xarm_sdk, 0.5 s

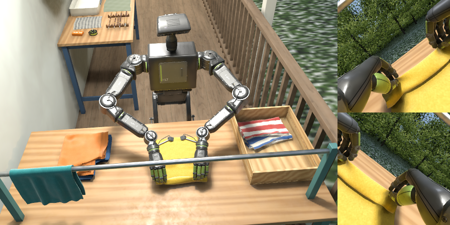R 655 -92 852, 47 13 -88, 86 15 48, 0, tips 17 44 123, 22 57 126, 4 55 125, -13 51 122, -28 53 109. L 652 73 852, 46 -13 -88, -86 15 -48, 0, tips 16 -43 122, 21 -59 126, 4 -56 124, -12 -52 121, -28 -55 109. Base. Camera 1586 -81 2119, -75 2 -66, 6 100 -3
right.set_servo_cartesian([655.4, -91.8, 852.2, 151.1, -2.2, 101.0])
right.set_gripper_position(0)
right.move_thumb(16.9, 44.1, 122.5)
right.move_index(21.7, 57.3, 125.7)
right.move_middle(3.7, 55.3, 125.1)
right.move_ring(-12.9, 50.6, 121.6)
right.move_little(-28.1, 52.8, 109.2)
left.set_servo_cartesian([651.6, 73.4, 851.9, -151.3, -2.5, -101.0])
left.set_gripper_position(0)
left.move_thumb(15.9, -43.2, 122.4)
left.move_index(21.3, -59.0, 125.7)
left.move_middle(3.8, -56.2, 124.2)
left.move_ring(-12.2, -52.2, 121.3)
left.move_little(-28.0, -54.8, 109.4)
base.move(0.0, 0.0, 0.0)

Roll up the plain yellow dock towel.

right.set_servo_cartesian([636.1, -91.4, 858.4, 140.8, -0.4, 100.0])
right.move_thumb(17.4, 58.9, 116.0)
right.move_index(20.6, 44.7, 120.9)
right.move_middle(4.4, 49.8, 122.4)
right.move_ring(-12.9, 49.6, 121.6)
right.move_little(-28.0, 52.3, 109.2)
left.set_servo_cartesian([634.0, 74.0, 858.0, -141.3, -0.8, -100.1])
left.move_thumb(17.0, -58.5, 115.7)
left.move_index(20.3, -46.6, 121.2)
left.move_middle(4.3, -52.8, 123.0)
left.move_ring(-12.2, -52.5, 121.3)
left.move_little(-27.9, -55.1, 109.4)
base.move(0.1, 0.0, 0.0)
